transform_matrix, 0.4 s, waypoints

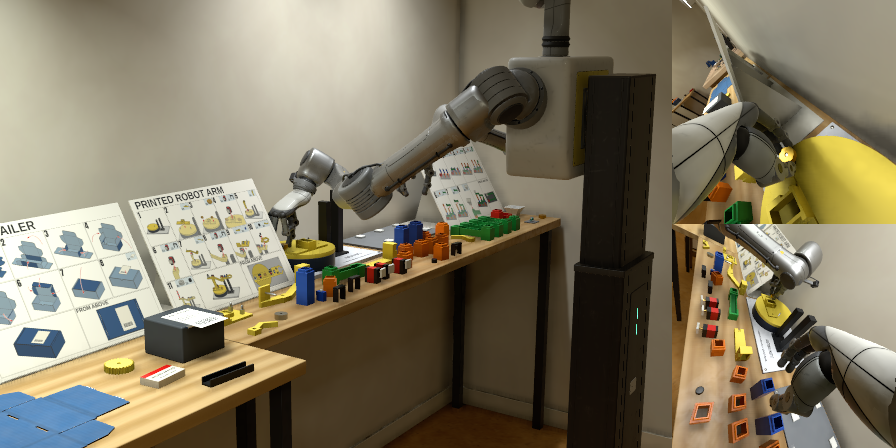R 527 -157 192, 0 0 -100, 67 75 0, 43, tips 14 21 134, 26 80 135, 7 80 135, -11 43 71. L 702 240 86, 0 0 -100, -17 -98 0, 18, tips 16 -34 133, 25 -69 135, 7 -68 134, -11 -47 60. Base. Camera -758 2057 604, 57 -80 -20, -82 -58 0
right matrix: -0.745 0.667 -0.003 0.527 0.667 0.745 -0.001 -0.157 0.001 -0.003 -1.000 0.192; gripper: 0.043; thumb: 0.014 0.021 0.134; index: 0.026 0.080 0.135; middle: 0.007 0.080 0.135; ring: -0.011 0.043 0.071
left matrix: 0.985 -0.173 0.000 0.702 -0.173 -0.985 -0.001 0.240 0.000 0.001 -1.000 0.086; gripper: 0.018; thumb: 0.016 -0.034 0.133; index: 0.025 -0.069 0.135; middle: 0.007 -0.068 0.134; ring: -0.011 -0.047 0.060
base: 0.000 0.000 0.000

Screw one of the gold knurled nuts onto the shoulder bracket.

right matrix: -0.750 0.662 -0.001 0.527 0.662 0.750 0.001 -0.157 0.001 0.001 -1.000 0.192; middle: 0.007 0.081 0.135
left matrix: 0.967 -0.255 -0.003 0.703 -0.255 -0.967 0.002 0.241 -0.003 -0.001 -1.000 0.087; gripper: 0.020; thumb: 0.016 -0.033 0.133; index: 0.025 -0.070 0.135; middle: 0.007 -0.069 0.134; ring: -0.011 -0.046 0.061
base: 0.000 0.001 0.000
